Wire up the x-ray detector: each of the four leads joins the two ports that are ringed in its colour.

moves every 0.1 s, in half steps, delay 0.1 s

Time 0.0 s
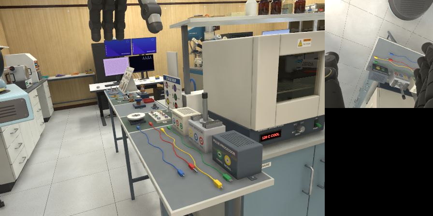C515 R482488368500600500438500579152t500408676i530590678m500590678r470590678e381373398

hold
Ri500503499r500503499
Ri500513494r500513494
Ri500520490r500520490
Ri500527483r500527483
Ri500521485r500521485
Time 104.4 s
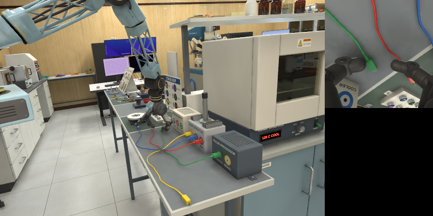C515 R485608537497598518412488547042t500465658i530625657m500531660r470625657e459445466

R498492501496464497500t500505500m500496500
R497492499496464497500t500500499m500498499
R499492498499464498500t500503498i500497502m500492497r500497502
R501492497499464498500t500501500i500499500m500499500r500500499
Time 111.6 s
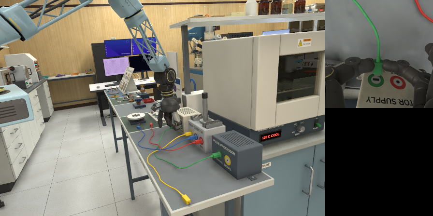C515 R506602517508599506457498590011t500480657i530595676m500515659r470594676e452437469

R505500502
R509500504499500503500
R511500503
R511502503
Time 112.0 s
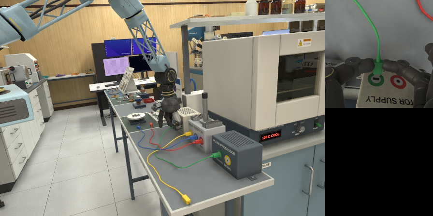C515 R507602517508600506456498590011t500480657i530595676m500515659r470594676e453438469

R508500502
R506498503
R505498502
R504500500
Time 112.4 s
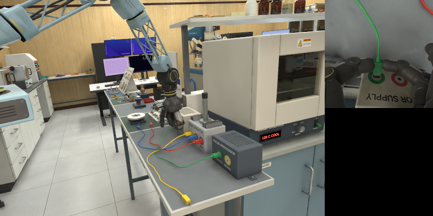C515 R509602518507600505456498590011t500480657i530595676m500515659r470594676e454439469

R504500500
R504500503500498500500
R504500503
R505500502500496500500
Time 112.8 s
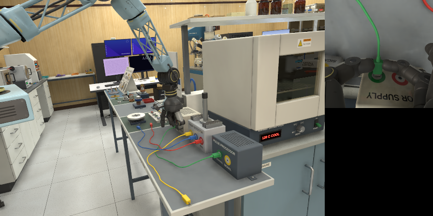C515 R509602518507600505456498590011t500480657i530595676m500515659r470594676e454440469

R508500502500494500500
R509500504
R513500507500498500500
R514498509500498500500
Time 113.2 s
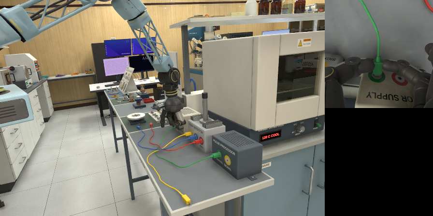C515 R510602518507600505453498588011t500480657i530595676m500515659r470594676e455440468

R516498509
R517500511
R500500500
R498500501
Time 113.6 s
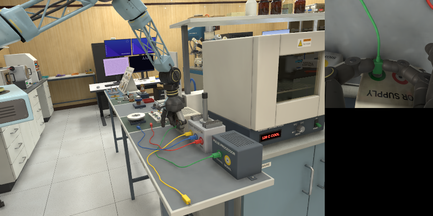C515 R511602518506600505453498588011t500480657i530595676m500515659r470594676e456441468

hold
hold
hold
hold
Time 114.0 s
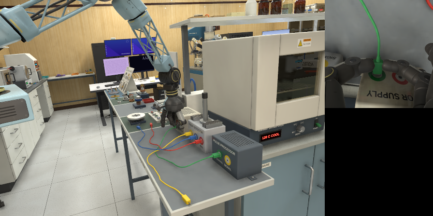C515 R510602518507600506453498588011t500480657i530595676m500515659r470594676e455440468

R499500503t500514493i500499501m500478487
Rt500505498i500499500m500491496
Rt500499500i500500499m500499500
Ri500501500m500501500
Rt500499499i500501500
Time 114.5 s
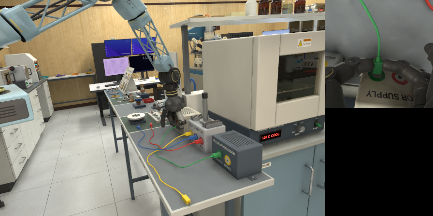C515 R510602518507600506453498588013t500479657i530594676m500516660r470594676e455440468

Rm500500499
Rt500498499m500502499
R497500499499500498500t500494500i500508496m500507500r500509496
R492502498500504496500i500516491m500508500r500519490
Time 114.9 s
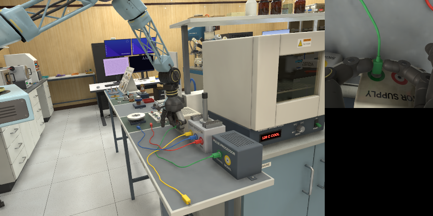C515 R510602518507600506453498588017t500477657i530595676m500517660r470594676e455440468

R486506494501510493500t500497501i500517490m500505501r500523486
R481508490502514492500t500500501i500516490r500518487
R481506490502514492500i500512492r500511491
R488504491501508493500i500510492m500499500r500507494
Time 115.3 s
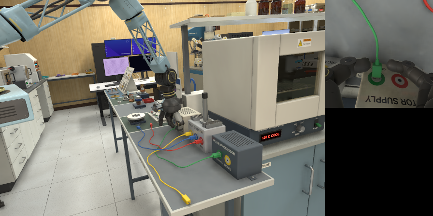C515 R508603517511599506458499591028t500473657i530613666m500524660r470617664e452439471

Ri500506494
Ri500504496r500503498
hold
Rt500502500i500502499m500498500
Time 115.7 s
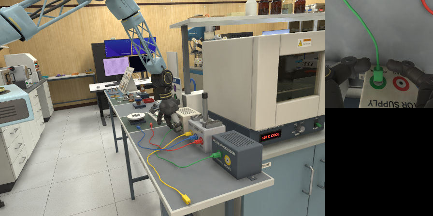C515 R507603516515599506461500592026t500474658i530623658m500523660r470624657e449437474

R498502501t500505500m500495500
R496504502m500495500
Rt500504500m500495500
Rt500503500m500495500
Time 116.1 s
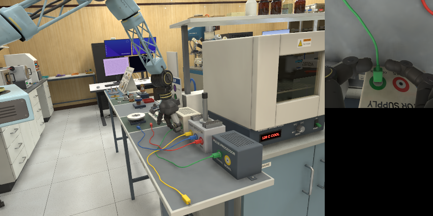C515 R506604516514599506461500592019t500477658i530625656m500520660r470625657e449438474

Rt500503500m500495500
Rt500504500m500495500
Rt500504500m500497500
Rt500504500
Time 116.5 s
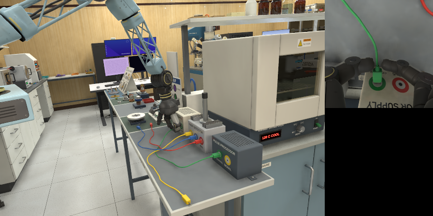C515 R506604517514599506461500592010t500480658i530625657m500514660r470625657e449438474

R504500500t500501499m500497499
R508500502t500506496i500497503m500489494r500497502
R507498505t500510493i500493506m500482489r500493506
R509496509t500508496i500492507m500487493r500493506
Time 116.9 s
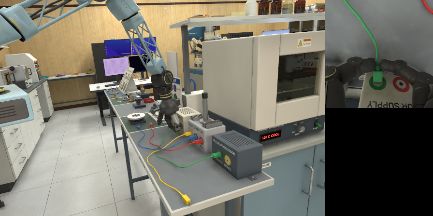C515 R507604517514599506461500592003t500484657i530624657m500510659r470624658e449438474

R510494510t500506497i500492506m500490495r500492506
R514494513t500504498i500492506m500494497r500492506
R517494514t500503499i500492506m500495498r500492506
R520494512t500502499i500492505m500496499r500492505
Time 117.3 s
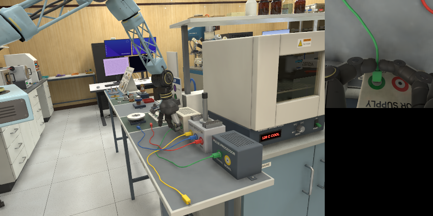C515 R507604517514599505461501592001t500484657i530614666m500509659r470614666e449439474

R523496513t500502500i500495503m500498500r500494504
R521498509i500500499r500499501
R524498510t500502500i500501499m500499500r500500499
R527498513t500501500i500502498r500505496
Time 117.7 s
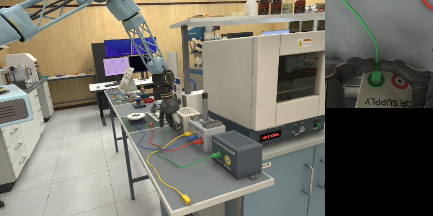C515 R508603518514599505462500592002t500483657i530607670m500509659r470608670e449439475

R530498513i500504497r500507495
R503502501500500500500t500502500i500505497m500497499r500506496
R500500500t500503499i500501500m500495498r500499501
Rt500503499i500495503r500496503
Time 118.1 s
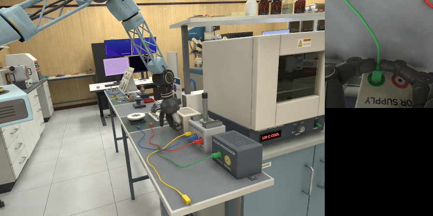C515 R508603518515599506462500593005t500483657i530612667m500511660r470613666e449439475

Ri500494504r500495503
Ri500494503r500496502
Ri500495503r500497502
R504500503501498502500t500504499i500497501m500493497r500496502
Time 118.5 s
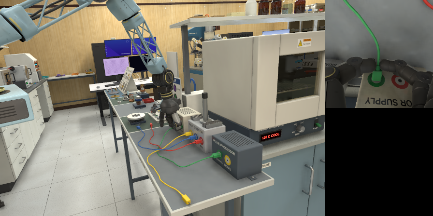C515 R508603518515599505462501593004t500483657i530607670m500511660r470608670e449439475

R503498501t500508497m500487494
R501498502t500512494i500498501m500482489r500496502
R498498501i500496503r500495503
R497498499t500511494i500495503m500482488r500493503
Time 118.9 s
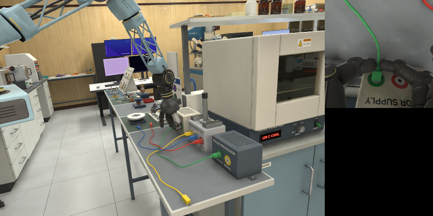C515 R508603518514599506462500592002t500485657i530603672m500510660r470604672e450438474

R497498499t500511494i500494503m500482489r500494503
Ri500495502r500495502
hold
hold
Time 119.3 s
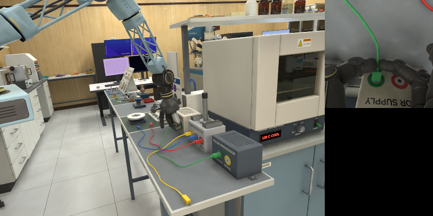C515 R507603518514599506462500592000t500485657i530596675m500509660r470596675e449438474

Rt500509495i500502499m500485490r500502499
Rt500500498i500513494m500497495r500513493
Rt500491501i500518490m500511500r500519490
Rt500487502i500520487m500516500r500522486
Rt500487503i500515489m500517502r500517488
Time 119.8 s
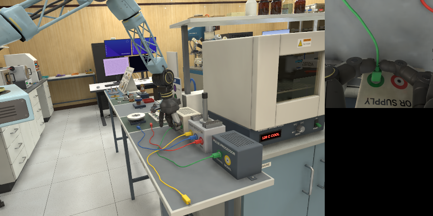C515 R507603518514599506462500592009t500481657i530610668m500514659r470611668e450438474

Rt500493500i500512490m500509501r500511491
hold
Rt500500499
hold
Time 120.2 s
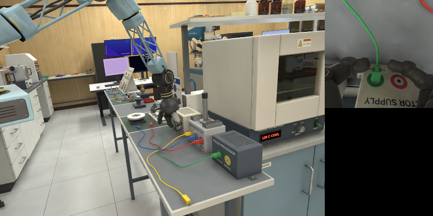C515 R507603518514599506461500592030t500472657i530624657m500526660r470624657e449438474

hold
R499492498
R496478497
R492458498500498500500
R486444496500494500500
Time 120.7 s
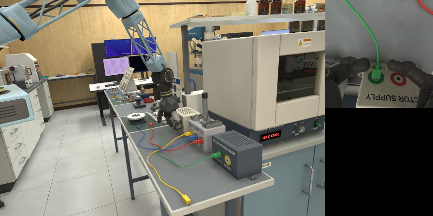C515 R507600518514599506461500592030t500472658i530625657m500526660r470625657e449436473

R486444494500492500500
R488460495500494500500
R494480497
R497494499
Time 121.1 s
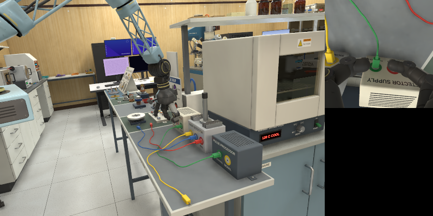C515 R504590517514599507457500590030t500472658i530625657m500526660r470625657e445428469

hold
hold
Rt500498503m500502503
Rt500484514m500516513
Rt500464520m500539519
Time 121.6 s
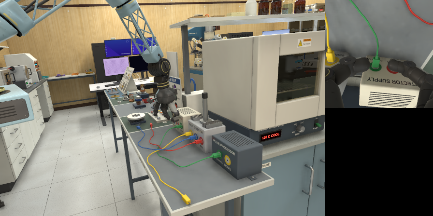C515 R504590517514599507457500590034t500471659i530625657m500528662r470625657e445427469

Rt500450516m500549515
Rt500452505m500542505
Rm500528498
Rt500483497
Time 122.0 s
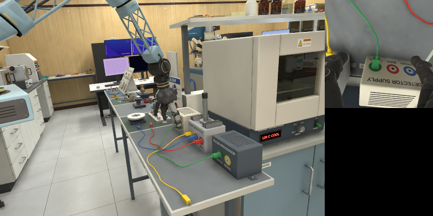C515 R504590517514599507457500590139t500418678i530625657m500581680r470625657e445427469

hold
hold
R501500486t500503500m500496500
R502500470t500507500m500492500
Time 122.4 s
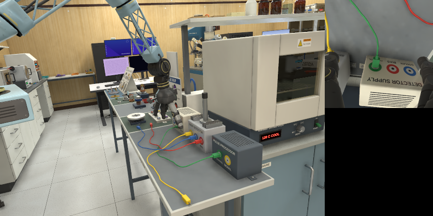C515 R504590517514599507457500590152t500408676i530625657m500590678r470625657e445427469

R503502446500508500500t500509500m500490500
R503504430500518500500t500510499m500490499
R505504420500524500500t500509499m500490500
R505504416500526500500t500508499m500490500
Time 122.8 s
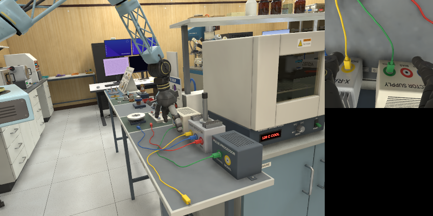C515 R504591505514599505465500594134t500419676i530625657m500577678r470625657e446425465

R503506417500526500500t500507500m500490500
R504506418500526500500t500506500m500489500
R504504418498526501500t500507500m500489500
R506504418498524501500t500508500m500489500
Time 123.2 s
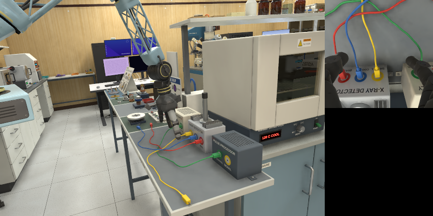C515 R505592487515599503483499599113t500428676i530625657m500564678r470625657e447422459

R506504418498524501500t500508500m500489500
R504506418500526500500t500508500m500489500
R504504418500526500500t500509500m500489500
R503504417498524501500t500509500m500488500
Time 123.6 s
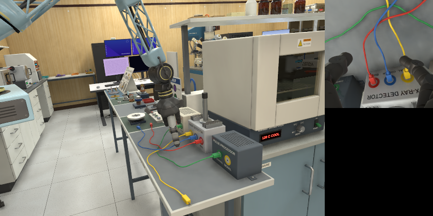C515 R506593470515599500502500600091t500436676i530625657m500550678r470625657e449421453

R506504418498524501500t500509500m500488500
R504506418498526501500t500509500m500488500
R506506418500526500500t500509500m500488500
R504504418500526500500t500509500m500488500
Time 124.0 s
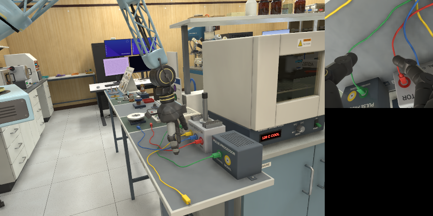C515 R507594453514599497520500598067t500446676i530625657m500536678r470625657e452420447

R506504418498524501500t500510500m500490500
R506504418497524499500t500511500m500495500
R504506418500526500500t500512500m500497500
R504506418500526500500t500512500m500498500
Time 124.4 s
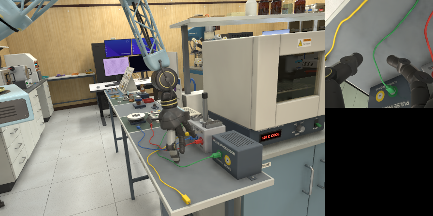C515 R509595435514599494538500593045t500457676i530625657m500526678r470625657e455420439

R505504416498524501500t500513499
R504504418498524501500t500502499m500498499
R505504420500526500500t500505498i500497503m500491497r500498501
R506506418500526500500t500502500i500500501m500500501r500500499
